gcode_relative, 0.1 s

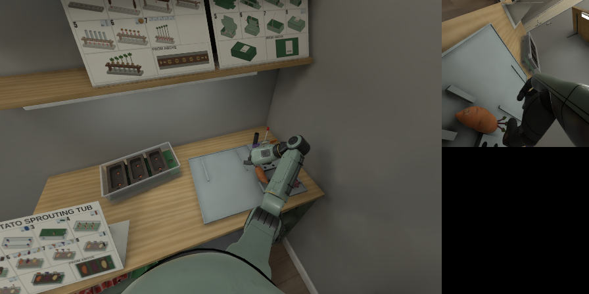R 600 -354 104, 44 -12 -89, 24 97 -1, 30, tips 22 23 130, 22 90 131, 8 52 90, -13 48 80. Base. Camera 108 -22 798, 68 -19 -71, -27 -96 0

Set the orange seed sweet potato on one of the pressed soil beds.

G91 G1 X-3.3 Y-8.2 Z-10.5 A0.0 B-0.3 C3.0 S29.7
